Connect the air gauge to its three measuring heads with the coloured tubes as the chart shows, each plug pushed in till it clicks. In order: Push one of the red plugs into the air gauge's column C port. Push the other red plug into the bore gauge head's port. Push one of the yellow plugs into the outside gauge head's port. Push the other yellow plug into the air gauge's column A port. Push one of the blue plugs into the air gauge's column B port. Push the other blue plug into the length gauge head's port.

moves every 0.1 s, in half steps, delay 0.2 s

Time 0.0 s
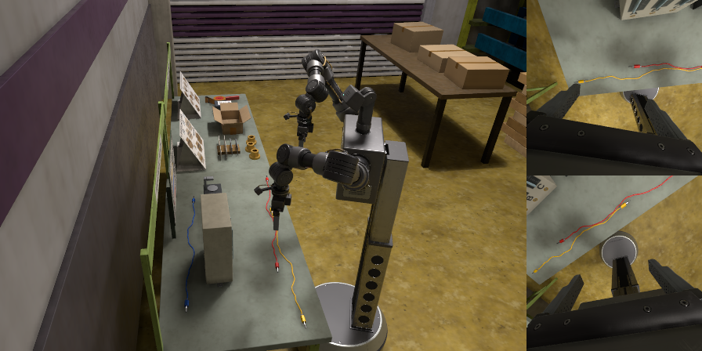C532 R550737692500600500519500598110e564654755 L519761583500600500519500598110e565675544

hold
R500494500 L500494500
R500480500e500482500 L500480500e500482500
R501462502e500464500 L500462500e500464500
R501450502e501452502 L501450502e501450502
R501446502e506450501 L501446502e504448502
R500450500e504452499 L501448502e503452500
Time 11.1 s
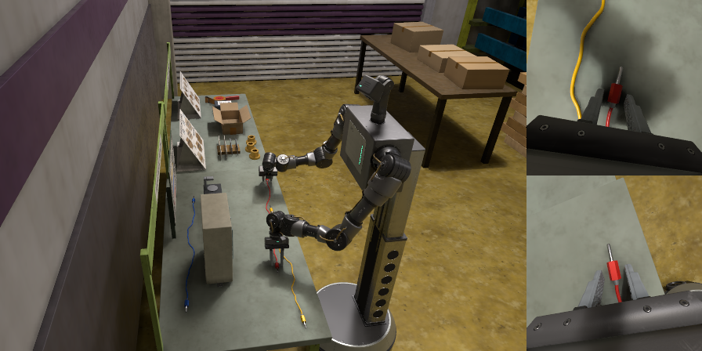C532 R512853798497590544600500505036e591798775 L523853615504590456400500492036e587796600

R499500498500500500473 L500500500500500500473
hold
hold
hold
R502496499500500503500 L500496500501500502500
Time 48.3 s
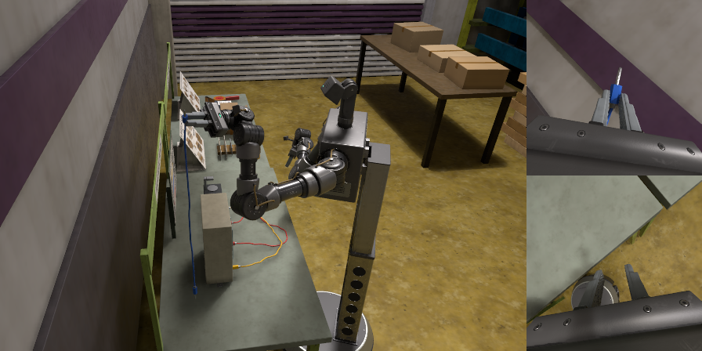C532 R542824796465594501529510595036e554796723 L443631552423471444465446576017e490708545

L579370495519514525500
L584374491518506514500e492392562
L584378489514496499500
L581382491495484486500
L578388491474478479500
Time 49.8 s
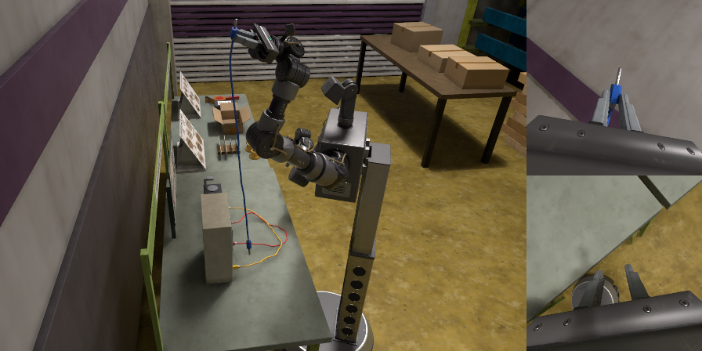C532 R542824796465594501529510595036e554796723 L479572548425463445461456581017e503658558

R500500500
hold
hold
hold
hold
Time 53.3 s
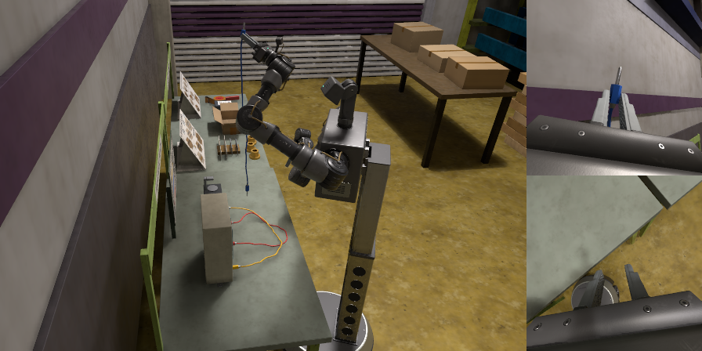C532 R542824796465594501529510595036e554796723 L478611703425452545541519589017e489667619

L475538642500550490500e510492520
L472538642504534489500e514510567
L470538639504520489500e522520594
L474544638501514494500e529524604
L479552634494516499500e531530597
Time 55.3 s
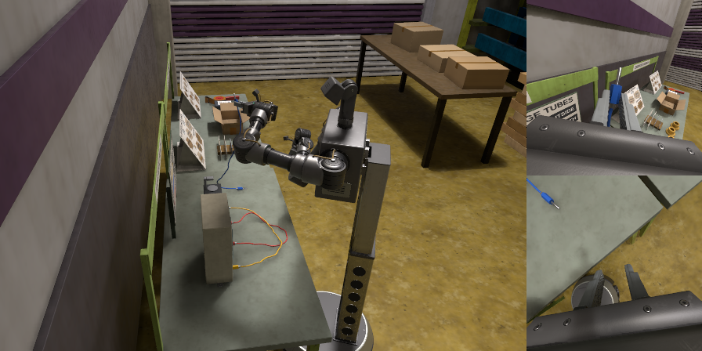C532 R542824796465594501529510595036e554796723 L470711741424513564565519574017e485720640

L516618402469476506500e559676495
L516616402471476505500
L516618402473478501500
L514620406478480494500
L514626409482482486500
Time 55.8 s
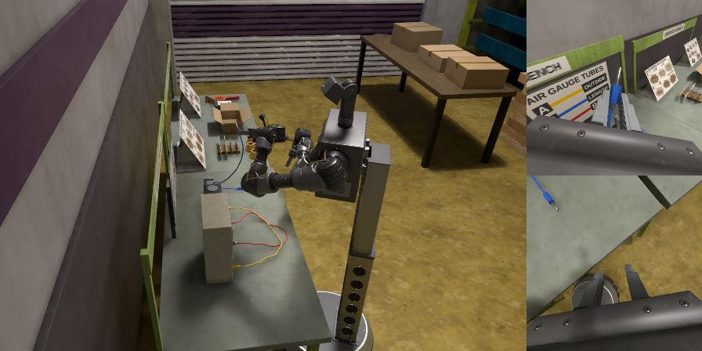C532 R542824796465594501529510595036e554796723 L475739717413524544550540577017e497761637

L512630413489484476500e556598438
L513634418496484468500e559592432
L511634422504482462500e562582430
L510636424507480457500
L510638424509478456500
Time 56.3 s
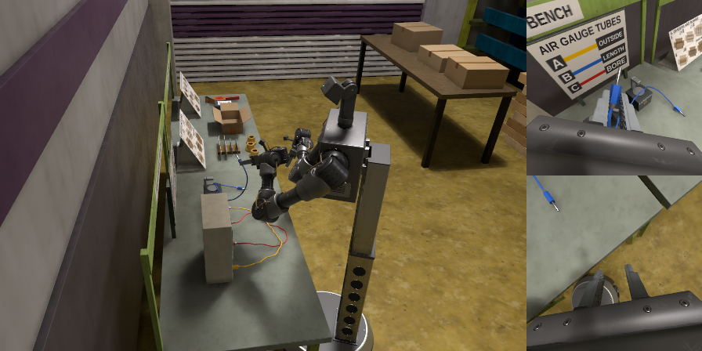C532 R542824796465594501529510595036e554796723 L478771696416545530547535581017e511784621

L510636424509476456500
L512634423510470457500
L514632419510464457500
L516620412508456458500
L519612403508450458500e584540459
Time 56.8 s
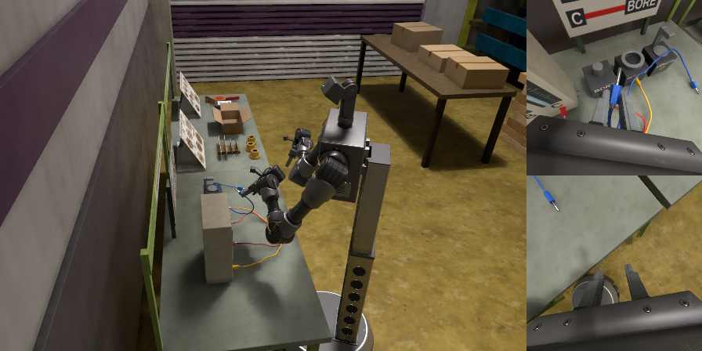C532 R542824796465594501529510595036e554796723 L480805676433572517535511593017e526798602

L522596393508446464500e584534456
L523584382505448471500e580526449
L519568373504456479500e573516434
L513558372502468486500e566508425
L505554388500482493500e545498420
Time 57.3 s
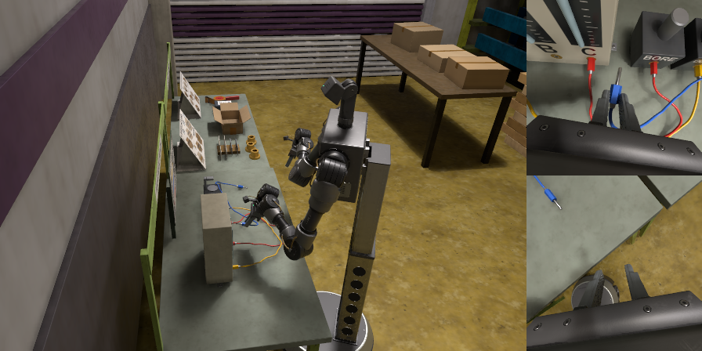C532 R542824796465594501529510595036e554796723 L485829649454589497494500600017e547805590

L495554408500490497500
L487552430
L481544449
L488528471499500498500
hold
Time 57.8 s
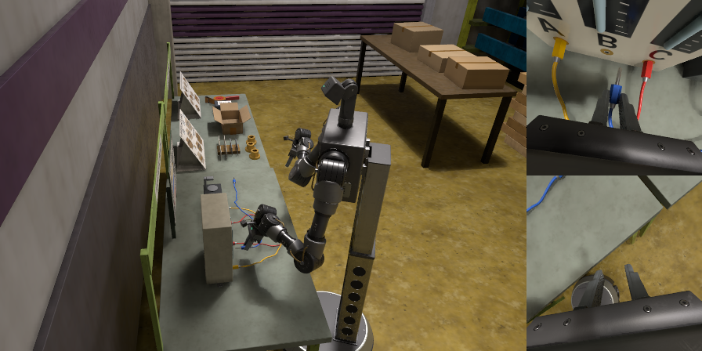C532 R542824796465594501529510595036e554796723 L484842627457590494484500599017e552803571

L502500499
hold
hold
hold
R470506500497512502500
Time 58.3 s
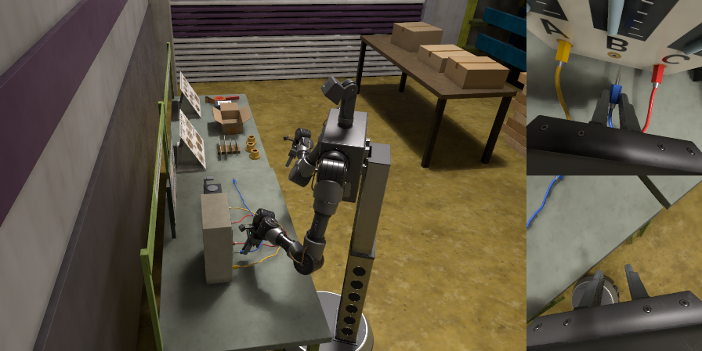C532 R542824796465594501529510595036e554796723 L483844625458590493484500599017e552803570

R440514503495526506500
R415526520491538514500
R402534537489546521500
R388534538488546524500
R381526525490542523500
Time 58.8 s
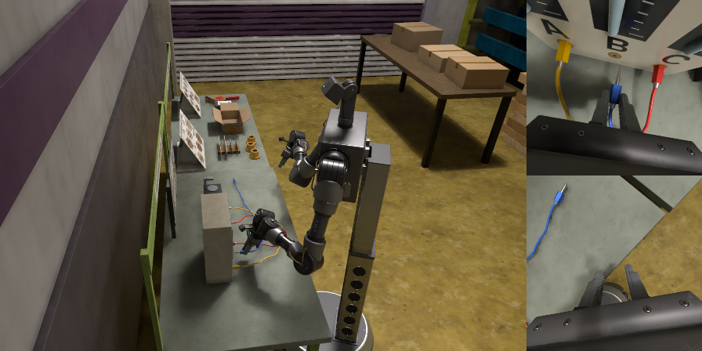C532 R527829800457590504549519585036e554796722 L483844625458590493484500599017e552803570

R376516499494540515500
R376508476498538507500
R380508461500538500500
R386508459500540500500
R388516459500542500500
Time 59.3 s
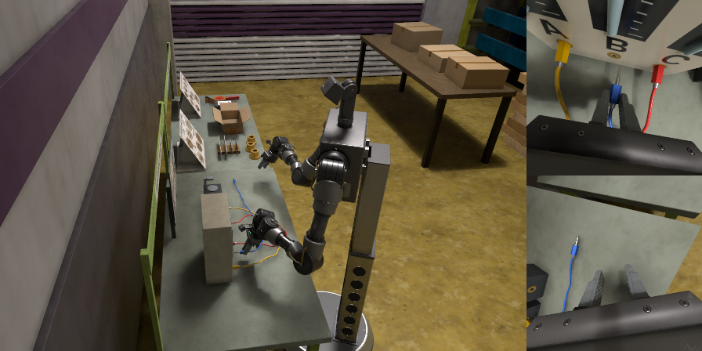C532 R497833799453587516572528563036e563801725 L483844625458590493484500599017e552803570

R386518459500546500500
R393520466500546500500
R406516476500542503500
R422512484501534504500
R439506489501526504500
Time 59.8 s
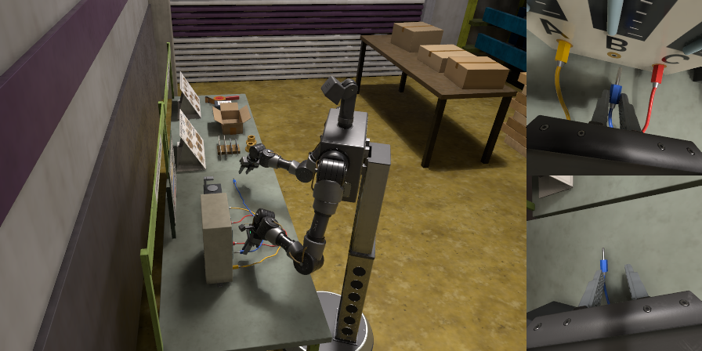C532 R471838790462587532591528532036e560798740 L483844625458590493484500599017e552803570

R462504493501516504500
R483500498 L501500502
hold
R501498502500500500500
hold
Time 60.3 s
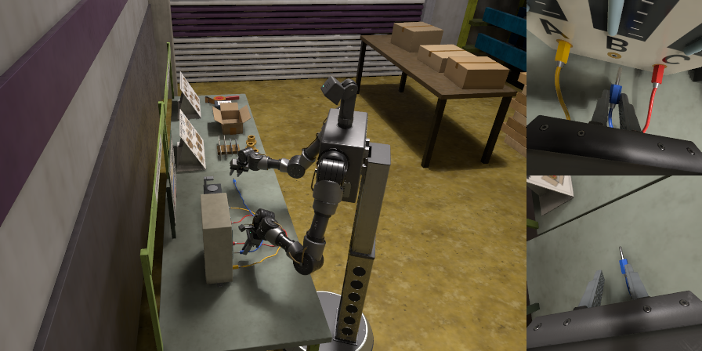C532 R462839789464586537593530520036e551793740 L483844625458590493484500599017e551803570

R500508500502500496500
R501526502502500489500
R502542503504498482500
R502552503504498479500
R502550503504498479500
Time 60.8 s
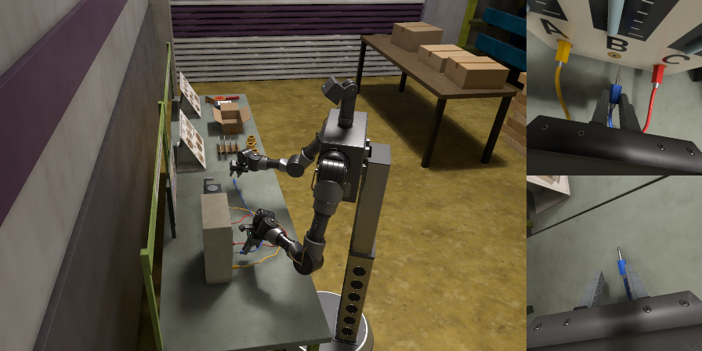C532 R462843789470588538595523521036e548791741 L483844625458590493484500599017e552803570

R503544500504500482500
R504530499503500488500
R504516499502500493500
hold
hold
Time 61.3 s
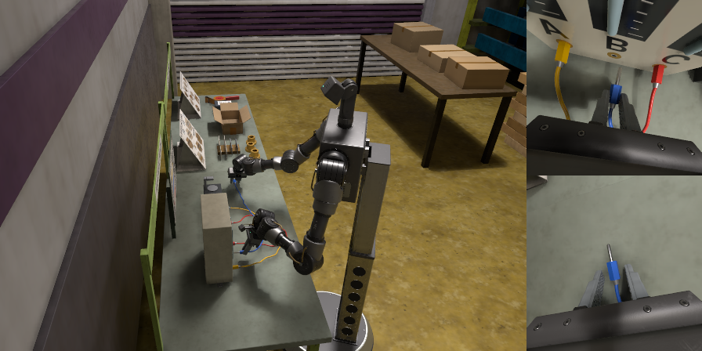C532 R463853789482590541597510522036e541785742 L483844625458590493484500599017e551803570

R500498500500500500473
hold
hold
R500500500
hold
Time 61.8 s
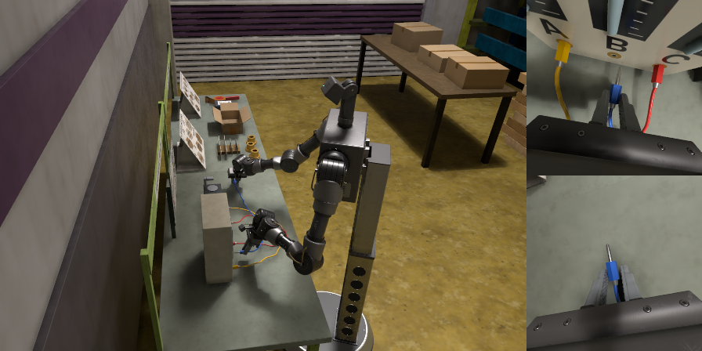C532 R463853790482589541597509522015e541785742 L483844625458590493484500599017e552803570

hold
R500498500
R499480496498500507500
R497456490495498516500
R500432470493486523500
R504420452493468523500e575552486
R510436440497452512500
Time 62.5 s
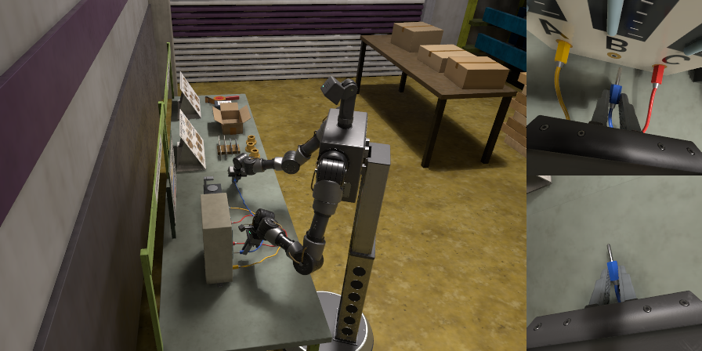C532 R462847788475589538596517523015e548790740 L483844625458590493484500599017e552803570

R512466440500444500500
R511488439504438492500
R511496439506436491500
R513496438507436490500
R516494438508438491500
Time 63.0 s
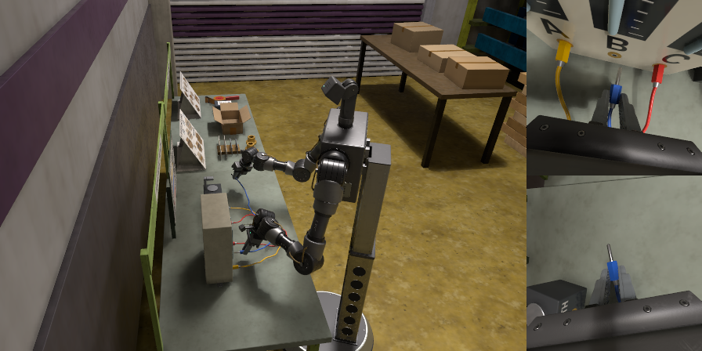C532 R465836774458588522576521561015e560798735 L483844625458590493484500599017e551802570

R517492439510438493500
R517496439508438494500
R515494441509440496500
R514494439512440496500
R511500439512440496500
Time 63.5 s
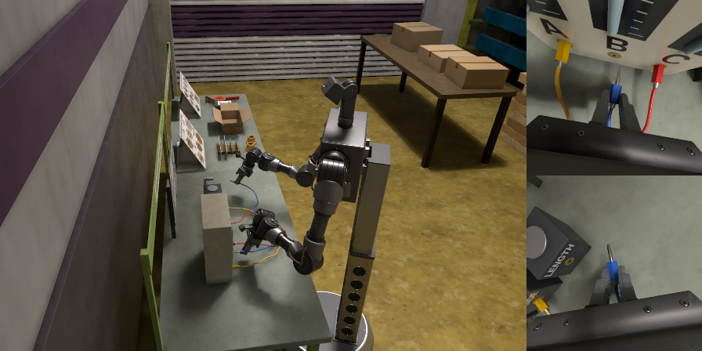C532 R469835758457590505534511593015e564801726 L483844625458590493484500599017e551802570

R505506444510442497500
R488524451507454500500
R469540463506468501500
R466544478503484500500
R473534491
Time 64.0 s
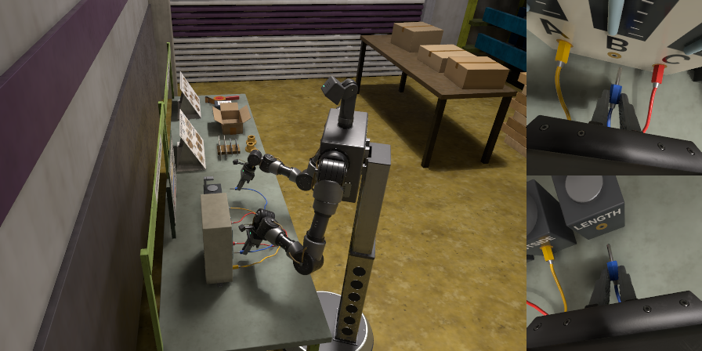C532 R469838744458591494488501599015e562800721 L483844625458590493484500599017e551802570

R483518498
R494506499
hold
R502500499
hold
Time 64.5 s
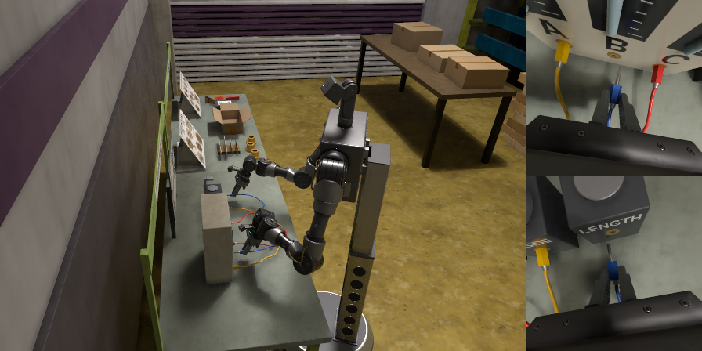C532 R464844742459591493484501599015e560799723 L483844625458590493484500599017e551802570

hold
hold
R498500504 L499500496
R495500506 L497500492
R492500509 L494500489
R490500507 L494500489
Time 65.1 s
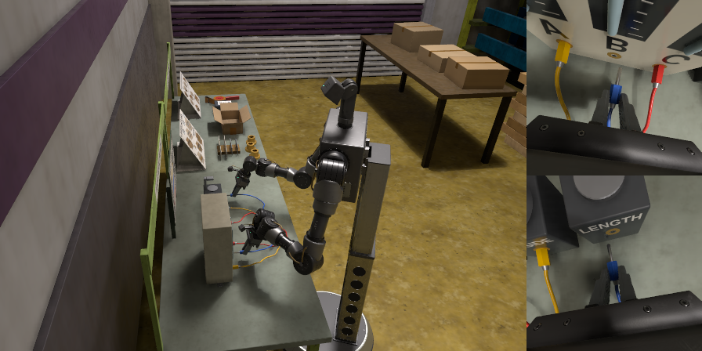C532 R463844743459591493484501599015e559799723 L483844625458590493484500599017e552802570

R490500507500498500500 L494500489
R490500507 L494500489501498502500
R490500507 L493500490
R491500504 L491500492
R490500500 L489500496
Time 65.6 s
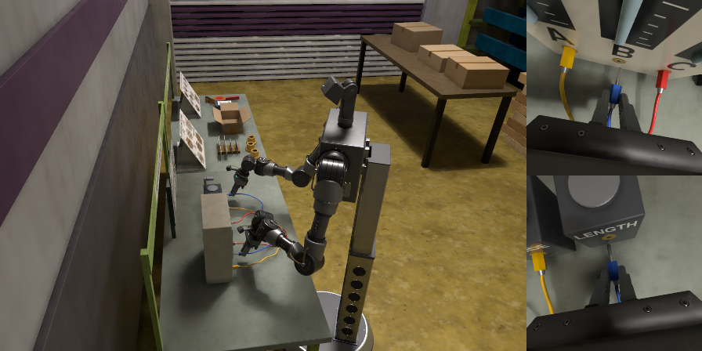C532 R461844745459591492483501599015e557798725 L482844622457590493484500599017e552802568

R489498498 L489500498
R487498500 L487500500
R489500498 L487500500
R488500497 L489500498
R485500497 L488500497
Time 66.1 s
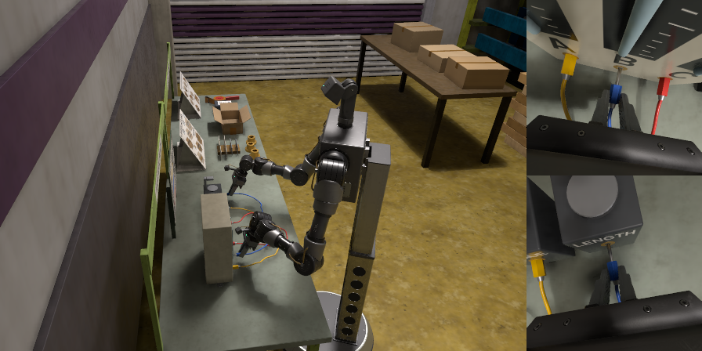C532 R458844745459591492483501599015e555796726 L479844621457590493483499599017e551802569

R486500498 L486500498
R489500498 L486500498
R486502498 L486500498
R483502498 L483500498
R483502498 L483500498
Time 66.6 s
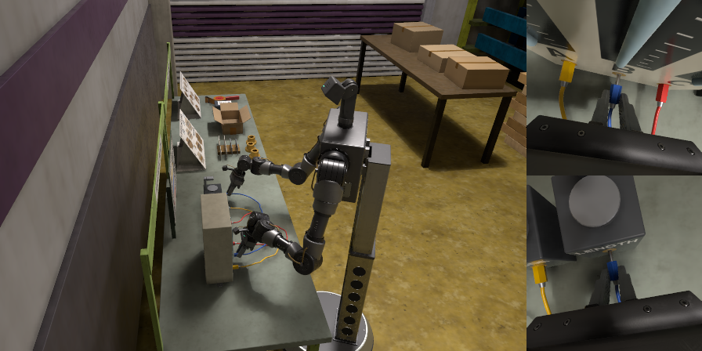C532 R456844744459591492483501599015e552795727 L476844621457590493484500599017e550802571

R483502498 L483500498
R483502498 L480500497
R478502497 L476500498
R475502497 L472500496
R472502496 L472502496
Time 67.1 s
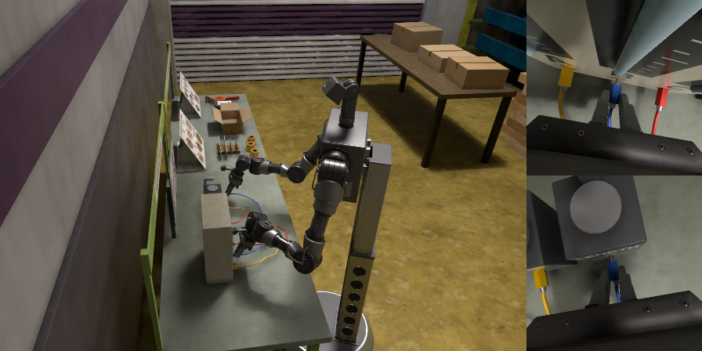C532 R454844744459591492483501599015e550793728 L475844620458591493484500599017e550803573

R472502496 L472502496
R483502498 L483500498
R492502499 L492500499
R497500500 L494500499
R497500500 L497500500
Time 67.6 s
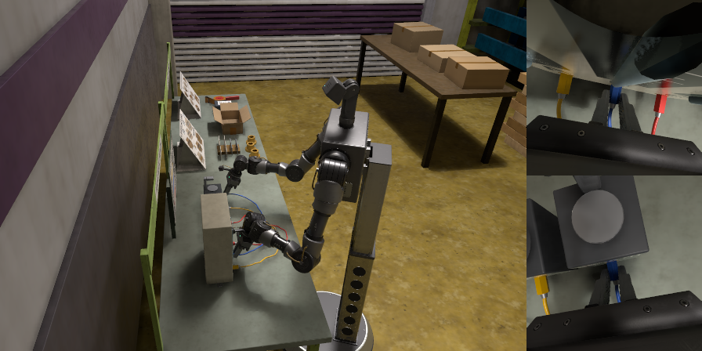C532 R451844744459591492483501599015e548793728 L472844620458591493484500599017e549803573

R497500500
hold
hold
R500500500500500500521 L497500500498500501519
hold
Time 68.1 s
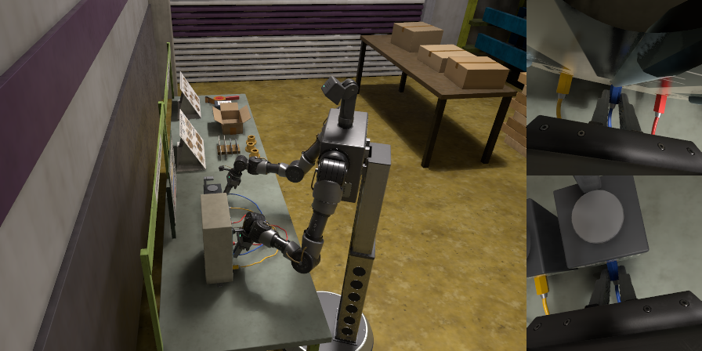C532 R451844744459591492483501599015e549793728 L472844620458590493484499599017e549803572

hold
L502500499
hold
hold
hold
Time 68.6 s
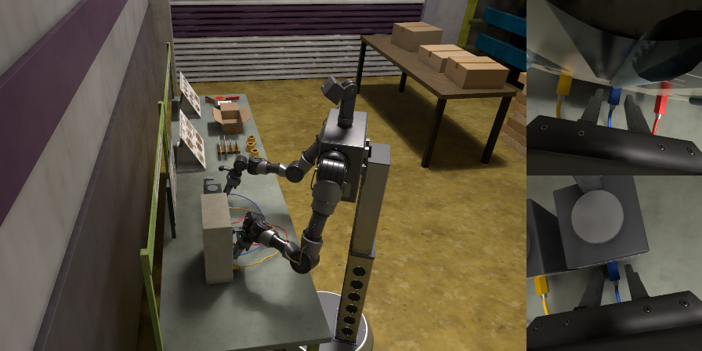C532 R451844744459591492483501599036e549793728 L472844620457590493484500599036e548802571

hold
hold
R511480502 L511478504
R525456506 L524454505
R542432513 L542432503
R551422521 L556422498e583526585
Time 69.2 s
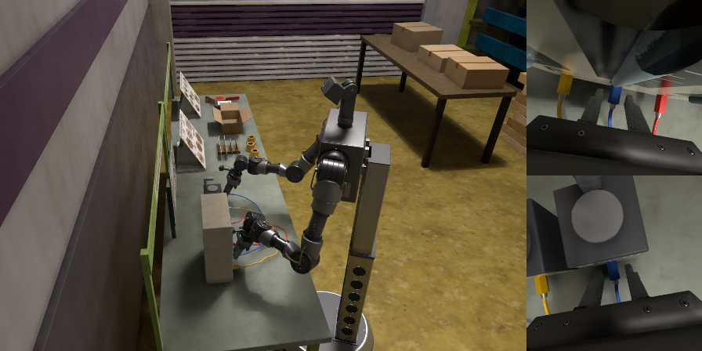C532 R453841744459591492483501599036e551794727 L473842620457590493484500599036e552804576

R553428527 L561428491
R548444526 L555442486
R535462523 L539460485
R523474517 L528474487
R513488510 L515488493
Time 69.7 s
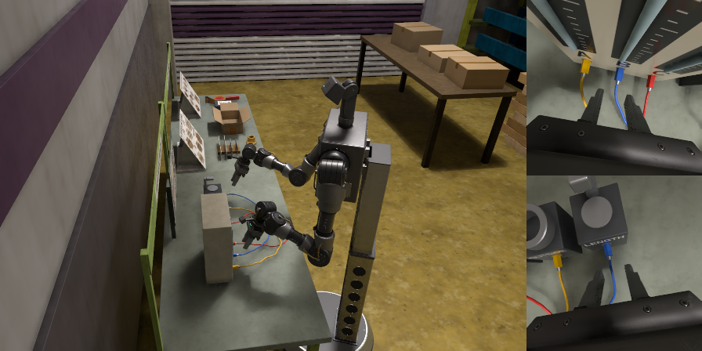C532 R465825749458591492483501599036e553796720 L486825619457590493484500599036e570808591

hold
R501500502
hold
hold
hold
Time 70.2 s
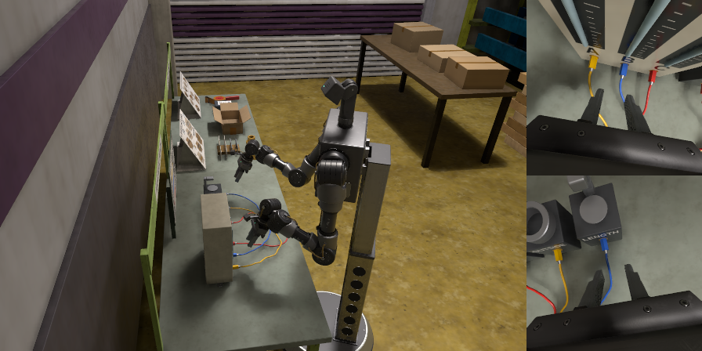C532 R467823751459591492483501599036e553796719 L489823618457590493484500599036e571808592

hold
hold
hold
hold
hold
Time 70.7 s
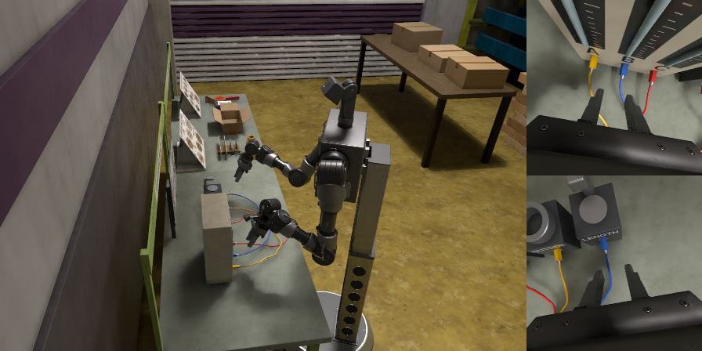C532 R467823751459591492483501599036e553796719 L489823618457590493484500599036e571808592

hold
hold
hold
hold
hold
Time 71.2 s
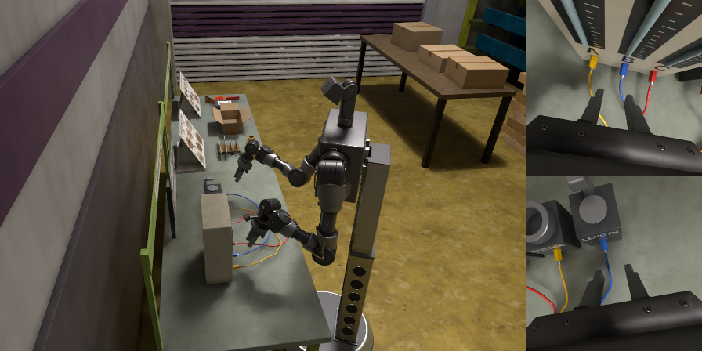C532 R467823751459591492483501599036e553796719 L489823618457590493484500599036e571808592

done
